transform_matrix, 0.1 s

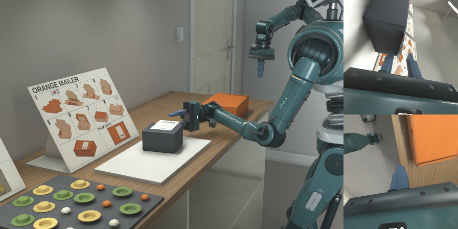R 334 -208 191, 4 0 -100, 100 5 4, 0. L 529 317 89, 44 90 0, 1 -1 100, 31. Base. Camera -137 1731 548, 41 -87 -27, -90 -43 0
right matrix: -0.045 0.998 0.042 0.334 0.999 0.046 -0.003 -0.208 -0.004 0.041 -0.999 0.191; gripper: 0.000
left matrix: -0.898 0.014 0.440 0.529 0.440 -0.010 0.898 0.317 0.017 1.000 0.003 0.089; gripper: 0.031
base: 0.000 0.000 0.000

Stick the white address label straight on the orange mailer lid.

right matrix: -0.045 0.998 0.043 0.334 0.999 0.045 -0.003 -0.207 -0.005 0.043 -0.999 0.191
left matrix: -0.898 0.015 0.440 0.529 0.440 -0.010 0.898 0.317 0.017 1.000 0.003 0.089; gripper: 0.000
